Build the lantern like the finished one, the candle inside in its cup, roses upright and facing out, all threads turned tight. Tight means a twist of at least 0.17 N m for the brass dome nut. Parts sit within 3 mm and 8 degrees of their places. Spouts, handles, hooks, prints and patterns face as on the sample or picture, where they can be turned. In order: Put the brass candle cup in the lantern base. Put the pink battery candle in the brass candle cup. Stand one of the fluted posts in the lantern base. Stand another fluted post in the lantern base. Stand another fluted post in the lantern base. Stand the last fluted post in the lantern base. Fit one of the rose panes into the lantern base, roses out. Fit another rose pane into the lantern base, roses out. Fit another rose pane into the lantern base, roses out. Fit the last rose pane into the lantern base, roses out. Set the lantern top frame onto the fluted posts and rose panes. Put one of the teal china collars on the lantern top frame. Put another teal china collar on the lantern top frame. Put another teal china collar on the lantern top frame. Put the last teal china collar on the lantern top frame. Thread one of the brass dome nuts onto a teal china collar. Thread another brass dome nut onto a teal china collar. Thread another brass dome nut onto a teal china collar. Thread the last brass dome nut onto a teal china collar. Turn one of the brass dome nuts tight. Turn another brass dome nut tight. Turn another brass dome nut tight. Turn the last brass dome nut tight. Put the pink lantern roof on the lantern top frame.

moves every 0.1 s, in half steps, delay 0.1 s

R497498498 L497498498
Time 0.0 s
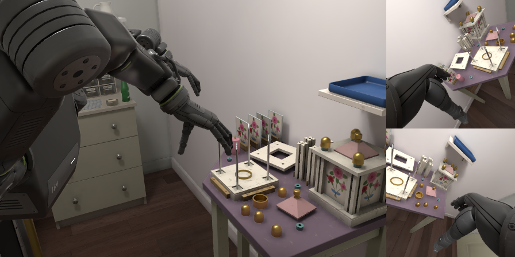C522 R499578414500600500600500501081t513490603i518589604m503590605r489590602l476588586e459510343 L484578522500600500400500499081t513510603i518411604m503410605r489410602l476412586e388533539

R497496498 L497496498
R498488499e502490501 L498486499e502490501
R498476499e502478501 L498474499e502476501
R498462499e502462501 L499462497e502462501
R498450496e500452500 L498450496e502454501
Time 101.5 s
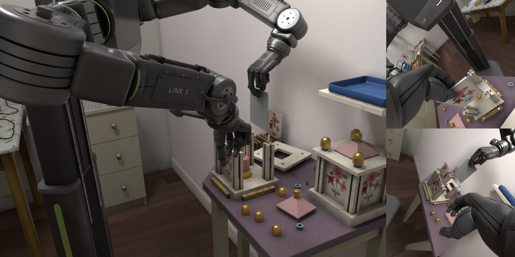C522 R512583414500600500548500588033t513516605i520562605m505562605r492534556l483533550e452513345 L540568480500600500591500541000t513467605i521455606m505454606r492465550l482467546e519498541

L499522502497494501500
L498532503
L498536503
L498534503
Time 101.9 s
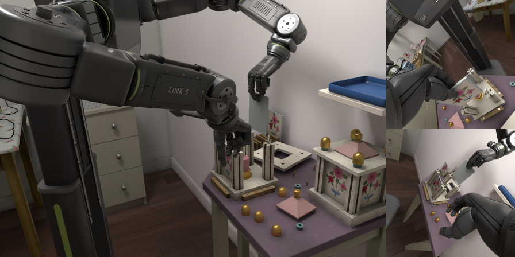C522 R512583414500600500548500588033t513516605i520562605m505562605r492534556l483533550e452513345 L540572480499600499590501544000t513467606i521455606m505454606r492465550l482467546e519500541

L497524501e505514489
Le502506494
hold
L498498503
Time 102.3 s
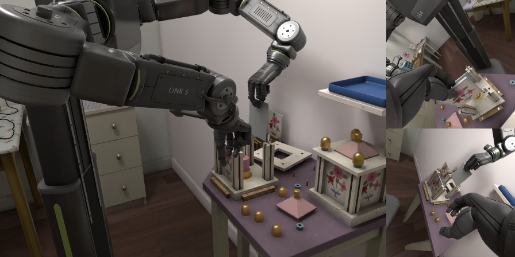C522 R512583414500600500548500588033t513516605i520562605m505562605r492534556l483533550e452513345 L540576480499600499590501544000t513467606i521455606m505454606r492465550l482467546e520503541

hold
L498498503
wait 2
L497500505
hold
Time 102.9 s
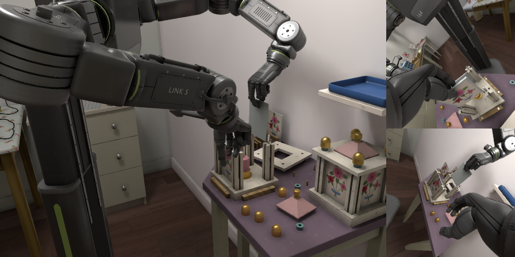C522 R512583414500600500548500588033t513516605i520562605m505562605r492534556l483533550e452513345 L540576480500600499590501544000t513467606i521455606m505454606r492465550l482467546e520503541

hold
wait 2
L497498501
L497498501502502497500
L497500501503502495500
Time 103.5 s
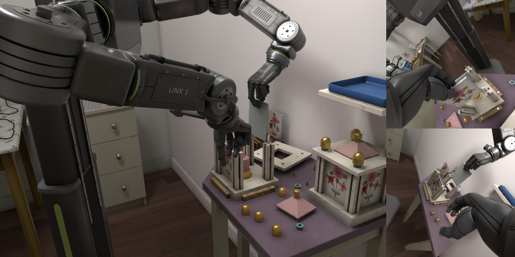C522 R512583414500600500548500588033t513516605i520562605m505562605r492534556l483533550e452513345 L540576481500600499590501544000t513467606i521455606m505454606r492465550l482467546e520503541

L496502502502502494500
L496504502
L496506502
L498508503501500498500
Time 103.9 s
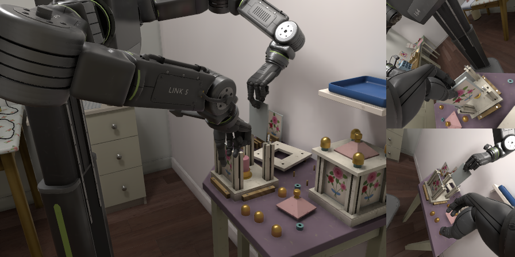C522 R512583414500600500548500588033t513516605i520562605m505562605r492534556l483533550e452513345 L540577481502600500590498543000t513467606i521455606m505454606r492465550l482467546e519502541

L499508502
L499506502
hold
hold
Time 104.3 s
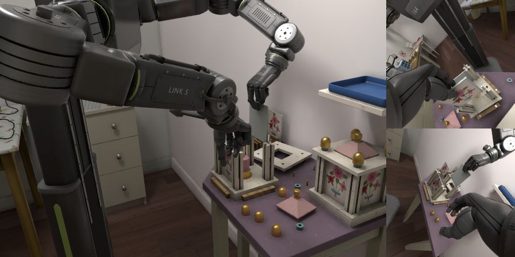C522 R512583414500600500548500588033t513516605i520562605m505562605r492534556l483533550e452513345 L540578481503600501590497543000t513467606i521455606m505454606r492465550l482467546e520503540

hold
L496514502e503508492
L498530503t501490497i498504499m500504499e505518489
L498558503e505532484
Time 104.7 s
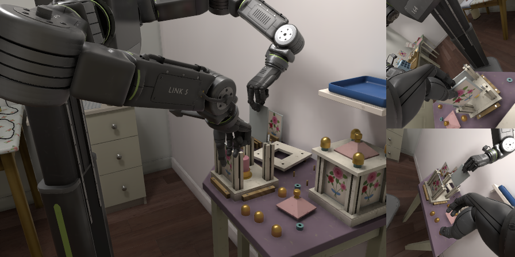C522 R512583414500600500548500588033t513516605i520562605m505562605r492534556l483533550e452513345 L540579481503600501590497543000t513467606i521455606m505454606r492465550l482467546e520503540

L498578503e506556487
L496594502e503576488
L497596501499500497500e501574484
L496586502
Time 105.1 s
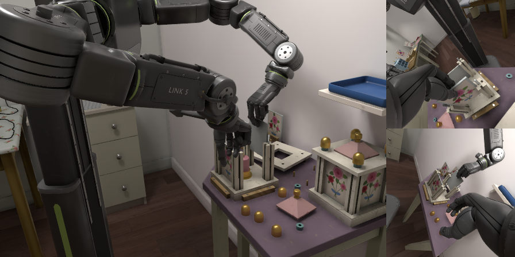C522 R512583414500600500548500588033t513516605i520562605m505562605r492534556l483533550e452513345 L540593481502600501590498543000t513467606i520454606m506454606r492465550l482467546e521511538

L496570502
L496550502
L497532501
L499516502
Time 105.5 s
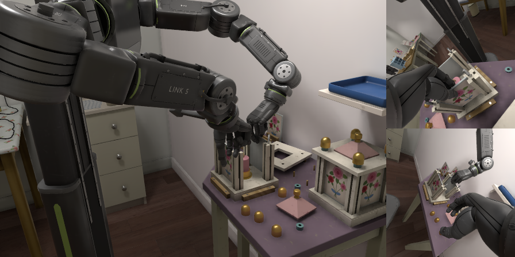C522 R512583414500600500548500588033t513516605i520562605m505562605r492534556l483533550e452512345 L540604481503600501590497543000t513467606i520454606m506454606r492465550l482467546e520521536

hold
hold
hold
Lt500495499i500502500m500502499
Lt501500500i500500501m500501500
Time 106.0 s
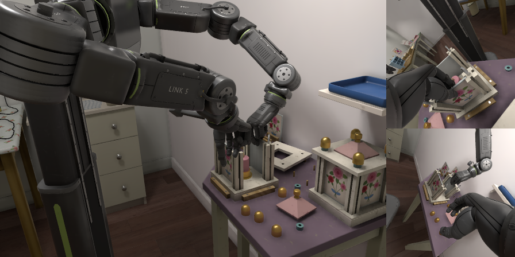C522 R512583414500600500548500588033t513516605i520562605m505562605r492534556l482533550e452512345 L540606481504600500590497543000t513467606i520454606m506454606r492465550l482467546e520522535

Lt500501500i500499500m500499500
Lt500502500i500498500m500498500
Lt500502500i500494501m500497500
Lt500502500i500497500m500496500
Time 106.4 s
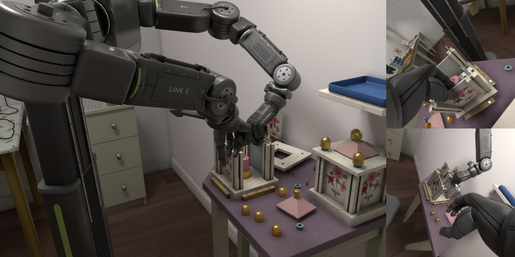C522 R512583414500600500548500588033t513516605i520562605m505562605r492534556l483533550e452512345 L540606481504600501590496543003t513470606i520455606m506453606r492465550l482467546e520522535

Lt500507499i500494498m500493499r500500502l500500501
Lt500505499i500492499m500496499r500501503l500500503
Lt500503499i500494499r500501504
Lt500500499m499500500l500501502
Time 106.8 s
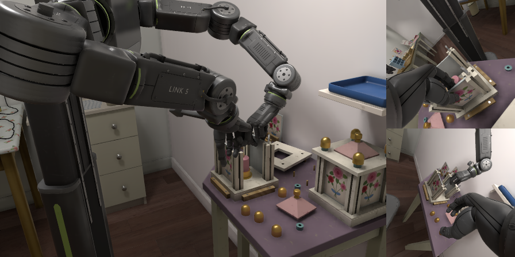C522 R512583414500600500548500588033t513516605i520562605m505562605r492534556l483533550e452512345 L540606481504600501590496543014t513475605i519449605m506447605r492466553l482467548e520522535

Ll500500501
Lr499500501l500500501
L498492503
L496478502r500500501
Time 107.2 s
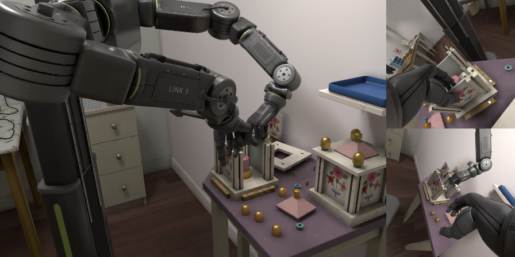C522 R512583414500600500548500588033t513516605i520562605m505562605r492534556l483533550e452512345 L540606481504600501590496543015t513474604i520447606m505447606r492466555l482467550e520522535

L497452508t500501500i500499500m500499500
L495422518e502448530
L493410543e498434551
L490418577e486436572
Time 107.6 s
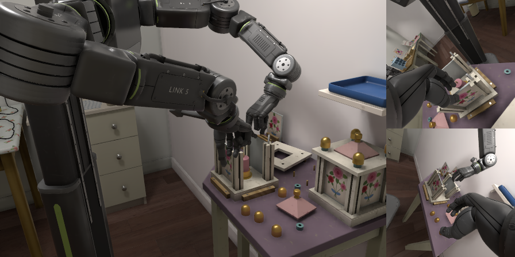C522 R512583414500600500548500588033t513516605i520562605m505562605r492534556l483533550e452513345 L540597482504600500590496543016t513475604i520446606m505446606r492466556l482467550e520518538

L489442608e476456592
Re506496502 L488472628497502501500e466476600
L488498638494502498500e460494601
L487520640491502496500e453508601
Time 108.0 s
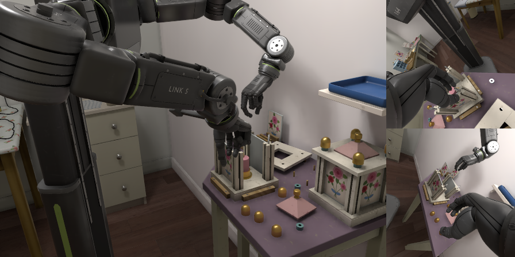C522 R512583414500600500548500588033t513516605i520562605m505562605r492534556l483533550e452512345 L539588499504600499590496543016t513475604i520446606m505446606r492466556l482467550e517509553

L486532639486502493500e444516600
L485544636479504491500e443526594
L484552630476506489500e437530585
L487554623476506489500
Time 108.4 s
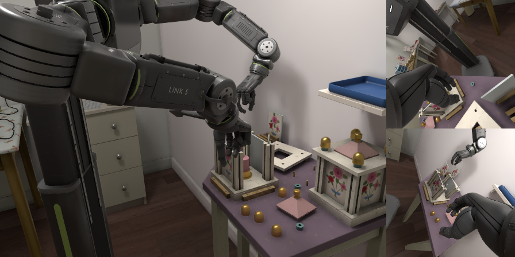C522 R512583414500600500548500588033t513516605i520562605m505562605r492534556l483533550e452513345 L537594522508599490591497542016t513475604i520446606m505446606r492466556l482467550e508510570

L488552602481504490500
L491548568487502491500
L495534537
L497520515
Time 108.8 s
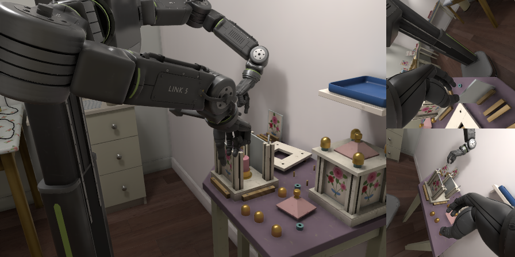C522 R512583415500600500548500588033t513516605i520562605m505562605r492534556l483533550e452513345 L536602537513597478592496540016t513475604i520446606m505446606r492466556l482467550e499516580

hold
hold
hold
hold
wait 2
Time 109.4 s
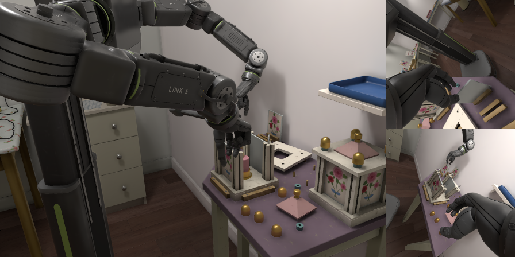C522 R512583414500600500548500588033t513516605i520562605m505562605r492534556l483533550e452513345 L536604538514597478592496540016t513475604i520446606m505446606r492466556l482467550e498518581

L497498498
hold
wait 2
L498508499
L498518499499502502500
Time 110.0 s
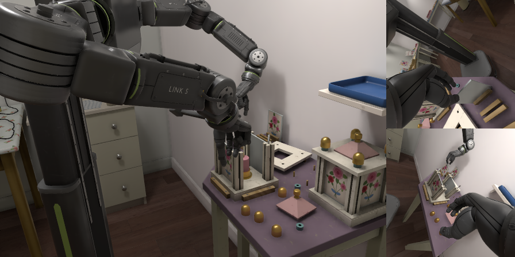C522 R512583414500600500548500588033t513516605i520562605m505562605r492534556l483533550e452513345 L536604538514597478592496540016t513475604i520446606m505446606r492466556l482467550e498518581

L498532499
L498540499
L500538500
L500530500
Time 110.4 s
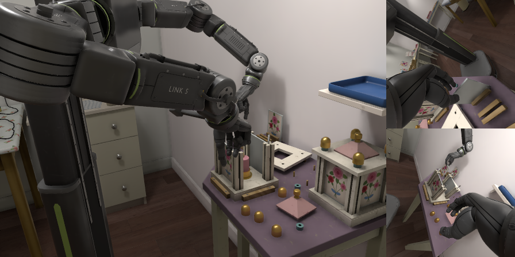C522 R512583414500600500548500588033t513516605i520562605m505562605r492534556l483533550e452513345 L536609538513597477592497539016t513475604i520446606m505446606r492466556l482467550e500520579

L497516501
hold
hold
Lt500497500i500504500m500503500
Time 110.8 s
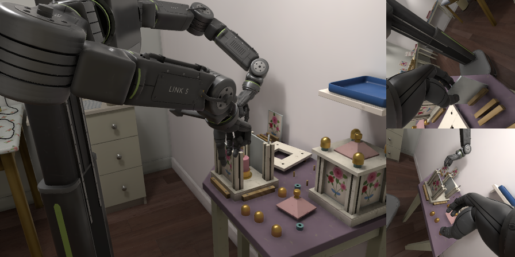C522 R512583414500600500548500588033t513516605i520562605m505562605r492534556l483533550e452513345 L536612538513597477592497539016t513475604i520446606m505446606r492466556l482467550e500523578

Lt500495500i500507500m500506500
hold
Lt500495500i500507499m500506499
Lt500496500i500507499m500506499
